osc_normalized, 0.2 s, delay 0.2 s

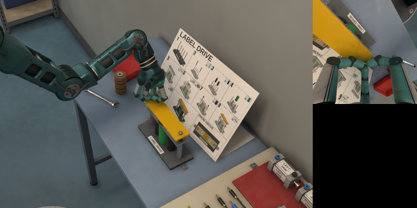R 547 -55 153, 1 0 -100, -25 97 0, 6, tips 0 -11 134, 11 6 137, -9 5 134. Base. Camera -37 -922 1263, 39 56 -74, 82 -57 1

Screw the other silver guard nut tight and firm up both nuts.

[0.001, -0.001, 0.066, 0.001, -0.003, 0.623, 0.83, 0.000, -0.007, 0.006, 0.000, 0.000, 0.000, -0.005, 0.001, 0.006, 0.000, 0.000, 0.000]
